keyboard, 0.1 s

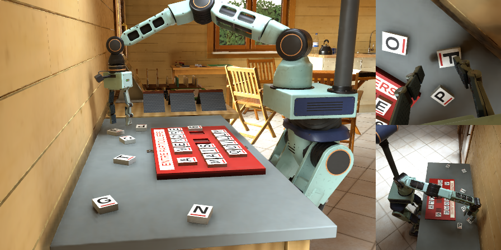R -262 307 1392, 2 100 -1, -86 3 51, 66. Base. Camera 359, 0 23 97, 100 0 0

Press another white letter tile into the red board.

> a7 f2 w2 e1
